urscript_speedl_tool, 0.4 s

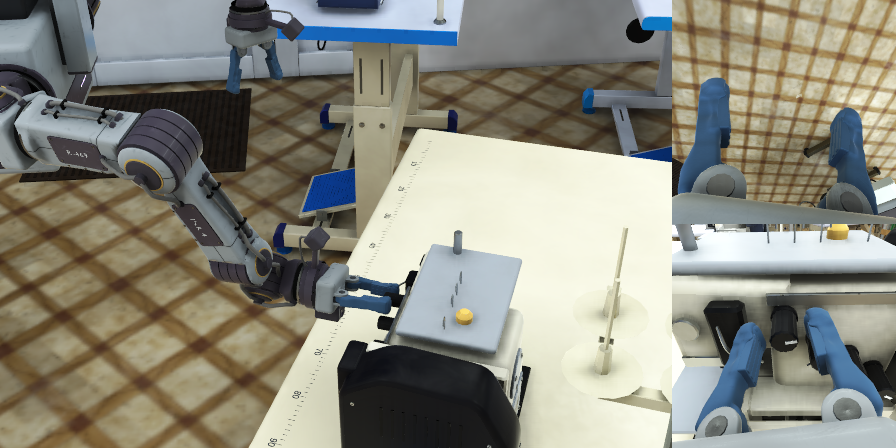R 38 842 999, 95 0 -32, -31 -24 -92, 29. L -157 691 1380, -1 99 -11, -75 -7 -66, 72. Base. Camera 1855, -2 58 81, 100 4 0

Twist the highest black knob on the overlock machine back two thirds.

speedl(in_tool([0.000, 0.000, 0.000, 0.00, 0.00, 0.01]), a=5) # right
rq_move(255) # right
speedl(in_tool([0.000, 0.000, 0.000, 0.00, 0.00, 0.00]), a=5) # left
rq_move(0) # left
set_base([0.000, 0.000, 0.000])
